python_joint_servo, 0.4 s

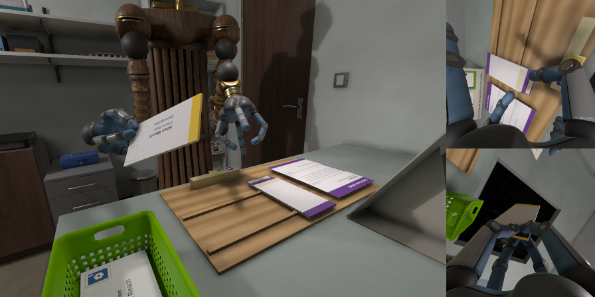R joints 9 -1 14 110 85 -51 -62, 732 -283 232, 87 47 13, -3 -21 98, 5, tips 0 -13 177, 11 -2 176, -2 12 176, -12 2 176. L joints -43 18 24 117 -17 -102 78, 692 48 148, 53 -1 -85, -32 -93 -19, 48, tips 0 36 167, 146 0 158, 0 -32 163, -146 0 158. Torso joints 393. Base. Camera 1309 -275 330, -90 35 -26, 37 93 -2
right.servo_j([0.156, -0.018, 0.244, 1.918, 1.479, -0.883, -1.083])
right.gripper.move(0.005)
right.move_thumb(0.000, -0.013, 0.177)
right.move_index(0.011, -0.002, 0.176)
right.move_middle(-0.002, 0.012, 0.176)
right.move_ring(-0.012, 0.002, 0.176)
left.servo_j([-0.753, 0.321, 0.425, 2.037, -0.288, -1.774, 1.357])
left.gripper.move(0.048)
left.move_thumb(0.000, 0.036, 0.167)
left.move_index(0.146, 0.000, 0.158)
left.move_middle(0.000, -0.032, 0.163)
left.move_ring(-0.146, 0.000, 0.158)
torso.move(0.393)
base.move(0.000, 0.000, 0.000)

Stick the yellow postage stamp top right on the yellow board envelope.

right.servo_j([0.161, -0.013, 0.248, 1.907, 1.503, -0.892, -1.606])
right.gripper.move(0.000)
right.move_thumb(-0.002, 0.014, 0.156)
right.move_index(-0.023, 0.020, 0.147)
right.move_middle(0.007, -0.027, 0.143)
right.move_ring(0.026, -0.017, 0.142)
left.servo_j([-0.848, 0.367, 0.474, 1.976, -0.353, -1.884, 1.618])
left.gripper.move(0.044)
left.move_thumb(0.000, 0.032, 0.162)
left.move_index(0.146, 0.000, 0.157)
left.move_middle(0.000, -0.030, 0.163)
left.move_ring(-0.146, 0.000, 0.157)
